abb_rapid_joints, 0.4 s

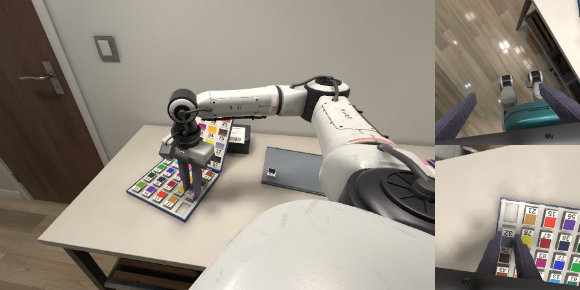R joints 88 72 -90 112 -91 89 -57, 407 -354 45, 0 0 -100, 99 12 0, 25. L joints 138 32 -91 111 -43 98 -98, 288 100 318, 0 0 -100, 0 -100 0, 128. Torso joints 291. Base. Head -55 35. Camera 120 -72 477, 47 -67 -57, -82 -57 0
T_ROB_R: MoveAbsJ [88.4,72.1,-90.4,111.8,-91.1,88.6,-57.2], vmax, fine, tool0;
T_ROB_R: g_MoveTo 25.0;
T_ROB_L: MoveAbsJ [138.5,32.3,-91.0,110.6,-42.5,98.1,-98.5], vmax, fine, tool0;
T_ROB_L: g_MoveTo 128.0;
Set_torso [290.9];
Set_base [0.0,0.0,0.0];
Set_head [-55.0,35.0];

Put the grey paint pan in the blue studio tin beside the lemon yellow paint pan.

T_ROB_R: MoveAbsJ [86.4,71.8,-91.2,111.5,-92.7,86.3,-57.1], vmax, fine, tool0;
T_ROB_R: g_MoveTo 19.4;
Set_head [-54.9,35.0];
